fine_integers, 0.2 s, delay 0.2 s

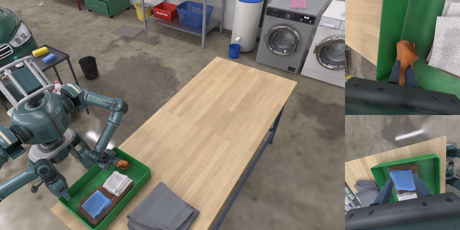R 408 -196 202, 26 0 -96, -96 0 -26, 51. L 386 149 78, -2 54 -84, 2 -84 -55, 12. Base. Camera 1258 -352 1350, -45 56 -69, 80 60 -4
40798,-19628,20200,-20826,20769,-2837,5119,38605,14904,7770,-25650,-287,144,1232,0,0,0

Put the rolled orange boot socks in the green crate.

40805,-19614,20217,-20826,20767,-2831,5119,38599,14032,6579,-25832,-268,187,606,-17,-5,0
